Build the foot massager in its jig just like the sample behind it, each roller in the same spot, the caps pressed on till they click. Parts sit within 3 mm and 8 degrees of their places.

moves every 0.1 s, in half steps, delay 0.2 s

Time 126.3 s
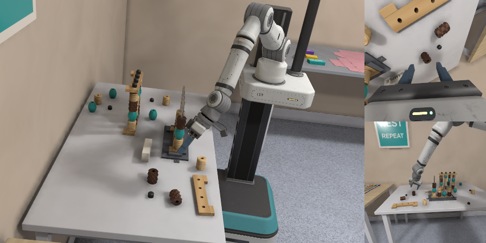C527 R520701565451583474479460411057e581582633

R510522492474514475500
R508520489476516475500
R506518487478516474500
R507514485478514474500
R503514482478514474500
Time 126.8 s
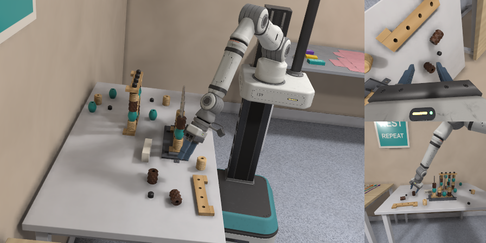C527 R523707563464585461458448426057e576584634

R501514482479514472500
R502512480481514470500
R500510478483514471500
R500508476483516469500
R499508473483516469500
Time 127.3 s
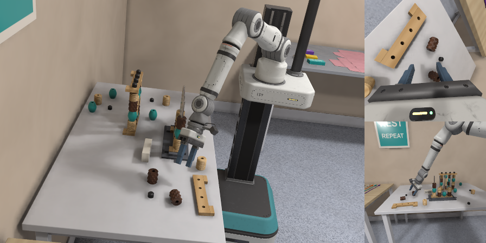C527 R523711558479583448436448443057e571589635

R495506473485514469500
R493506470485514469500
R491506468487514467500
R489506468487514467500
R489504468487514467500
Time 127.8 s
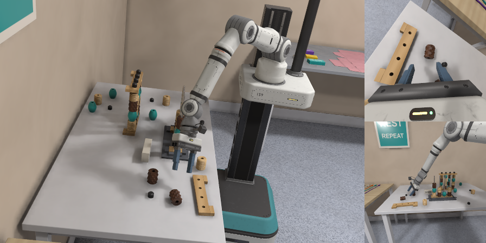C527 R523713551495579439417463459057e566597635

R490504466489514468500
R488502465489512468500
R487502469491512470500
R488502474492510474500
R494500479493508481500
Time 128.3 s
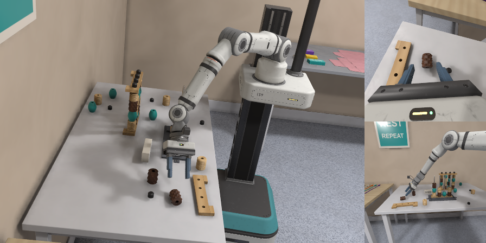C527 R520714542510572431405487472057e561609635

R495500485495506485500
R497500491495504491500
R499500496
hold
hold
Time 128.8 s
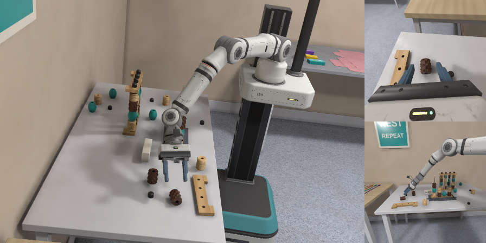C527 R518715538516567427402499478057e558618635

hold
R501516496
R501536492
R504556490
R503560492
R503552496500500498500
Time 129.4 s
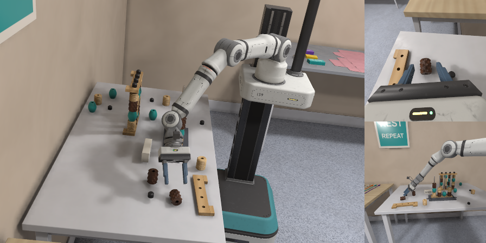C527 R518718537516567427402499478057e558622634

R500538498
R498520500500500500500
hold
hold
hold
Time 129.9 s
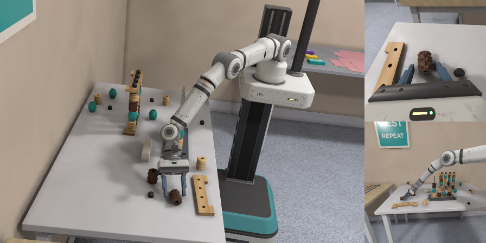C527 R519730536516567428402500478057e559635634

R500498500500500500460
R500498500500500500460
R500500500500500500460
R500500500500500500460
R502500500500500500460
hold
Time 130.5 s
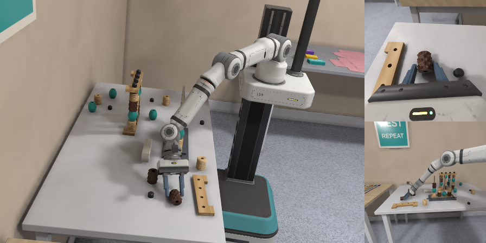C527 R518730535516567428402500478040e559635634

R500488500
R500470500
R500442502
R499416504502500502500
R497406518504496511500
